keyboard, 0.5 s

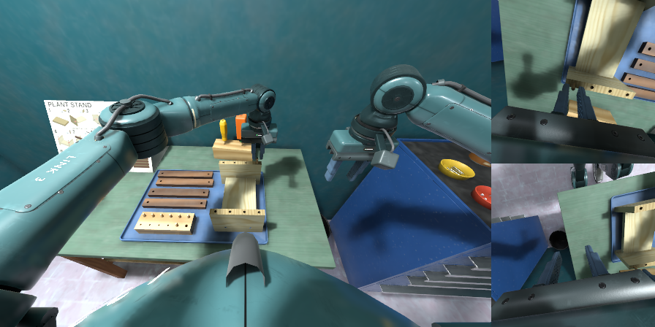R 237 310 267, 0 100 1, -100 0 -1, 46. L 43 396 436, 1 100 0, -100 1 3, 16. Base. Head 0 45. Camera 559, 0 71 71, 100 0 0

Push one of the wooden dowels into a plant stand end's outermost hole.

L> r5 x16
